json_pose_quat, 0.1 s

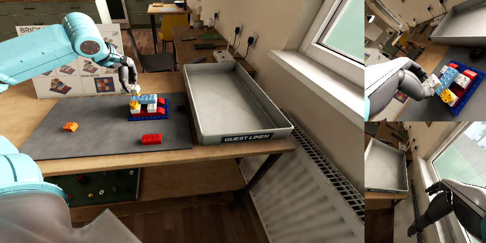R 465 -115 350, 0 0 -100, 100 0 0, 96, tips 15 -12 123, 21 106 124, 4 106 125. L 482 472 129, 1 1 -100, -91 -42 -1, 26, tips 15 -26 124, 22 -67 125, 4 -67 125. Base. Camera 196 46 427, 58 40 -71, 56 -83 0
{"right": {"position": [0.465, -0.115, 0.350], "rotation": [0.000, 0.707, 0.707, 0.000], "gripper": 0.096, "thumb": [0.015, -0.012, 0.123], "index": [0.021, 0.106, 0.124], "middle": [0.004, 0.106, 0.125]}, "left": {"position": [0.482, 0.472, 0.129], "rotation": [0.007, -0.842, 0.539, 0.001], "gripper": 0.026, "thumb": [0.015, -0.026, 0.124], "index": [0.022, -0.067, 0.125], "middle": [0.004, -0.067, 0.125]}, "base": [0.000, 0.000, 0.000]}

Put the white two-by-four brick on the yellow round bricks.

{"left": {"position": [0.492, 0.457, 0.119], "rotation": [0.005, -0.884, 0.468, -0.002], "gripper": 0.011, "thumb": [0.017, -0.049, 0.117], "index": [0.021, -0.053, 0.121], "middle": [0.004, -0.058, 0.122]}}
